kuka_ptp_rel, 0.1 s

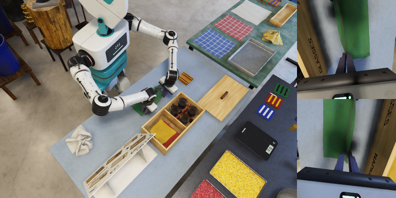R joints 94 29 -113 97 -80 70 -13, 426 -116 22, -13 3 -99, 97 -23 -13, 16. L joints 80 19 -92 80 87 -88 -42, 468 78 21, -14 3 -99, -96 23 14, 5. Torso joints 368. Base. Camera 757 -686 1211, -26 48 -84, 85 53 4

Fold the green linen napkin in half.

R: GRIP(22.0)
L: GRIP(22.0)
